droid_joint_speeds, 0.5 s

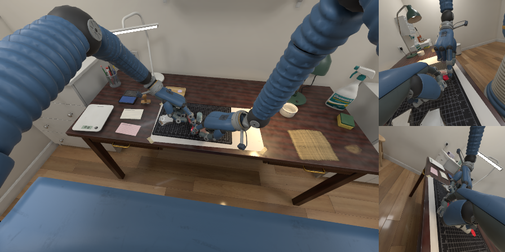R joints 115 -9 6 106 -53 36 -1, 606 -33 17, 13 4 -99, 43 90 9, 0, tips 56 124 151, 50 176 194, 9 64 103, -19 60 95. L joints 98 8 6 59 -139 61 69, 685 169 18, -26 -12 -96, -13 99 -9, 0, tips 56 -124 151, 50 -176 193, 9 -65 103, -18 -60 95. Torso joints 294. Camera 100 13 703, 64 9 -76, 15 -99 0

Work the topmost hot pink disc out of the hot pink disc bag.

[0.00, 0.00, 0.00, 0.00, 0.00, 0.00, 0.00, 1.00, 0.000, 0.000, 0.000, 0.000, 0.002, -0.002, 0.000, 0.000, 0.000, 0.000, 0.000, 0.000, 0.00, 0.00, 0.00, 0.00, 0.00, 0.00, 0.00, 1.00, 0.000, 0.000, 0.000, 0.000, 0.000, 0.000, 0.000, 0.000, 0.000, 0.000, 0.000, 0.000, 0.000]
